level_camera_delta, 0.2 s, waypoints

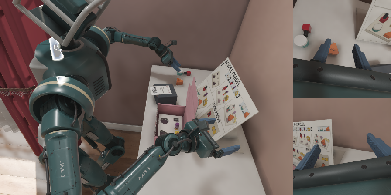R 274 495 416, 92 17 37, 37 0 -93, 110. L 226 629 1041, 75 66 -9, -11 -1 -99, 52. Base. Camera 764, 3 65 76, 100 -5 0

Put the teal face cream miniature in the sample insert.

R500500500 L509517541500490515515
